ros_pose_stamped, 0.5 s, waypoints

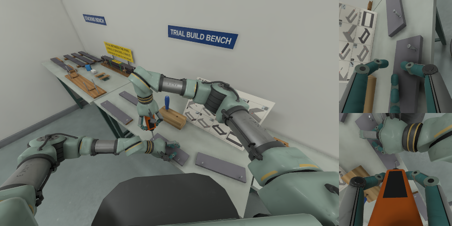R 471 64 182, 1 -1 -100, 21 98 0, 36, tips 0 -29 145, 28 14 145, -14 11 145. L 400 -55 35, 17 -80 -57, -91 10 -41, 31, tips 0 21 144, 23 -13 146, -19 -13 145. Base. Camera 105 -4 618, 70 -5 -71, -7 -100 0
right_pose: {position: {x: 0.4708, y: 0.0643, z: 0.1815}, orientation: {x: 0.105, y: 0.994, z: -0.003, w: 0.004}}
right_gripper: {position: 0.0358}
right_thumb: {thumb_x: 0.0000, thumb_y: -0.0286, thumb_z: 0.1452}
right_index: {index_x: 0.0276, index_y: 0.0140, index_z: 0.1453}
right_middle: {middle_x: -0.0141, middle_y: 0.0114, middle_z: 0.1449}
left_pose: {position: {x: 0.3996, y: -0.0547, z: 0.0351}, orientation: {x: 0.522, y: -0.717, z: 0.423, w: 0.186}}
left_gripper: {position: 0.0313}
left_thumb: {thumb_x: 0.0000, thumb_y: 0.0212, thumb_z: 0.1437}
left_index: {index_x: 0.0230, index_y: -0.0132, index_z: 0.1464}
left_middle: {middle_x: -0.0191, middle_y: -0.0132, middle_z: 0.1451}
base: {forward: 0.0000, left: 0.0000, turn_left: 0.000}

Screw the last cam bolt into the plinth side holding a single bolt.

right_pose: {position: {x: 0.4718, y: 0.0634, z: 0.1812}, orientation: {x: 0.106, y: 0.994, z: -0.004, w: 0.004}}
right_gripper: {position: 0.0212}
right_thumb: {thumb_x: 0.0000, thumb_y: 0.0035, thumb_z: 0.1283}
right_index: {index_x: -0.0124, index_y: -0.0102, index_z: 0.1154}
right_middle: {middle_x: 0.0215, middle_y: -0.0078, middle_z: 0.1140}
left_pose: {position: {x: 0.4001, y: -0.0534, z: 0.0301}, orientation: {x: 0.525, y: -0.717, z: 0.419, w: 0.185}}
left_gripper: {position: 0.0366}
left_thumb: {thumb_x: 0.0000, thumb_y: 0.0263, thumb_z: 0.1460}
left_index: {index_x: 0.0232, index_y: -0.0131, index_z: 0.1464}
left_middle: {middle_x: -0.0221, middle_y: -0.0124, middle_z: 0.1459}
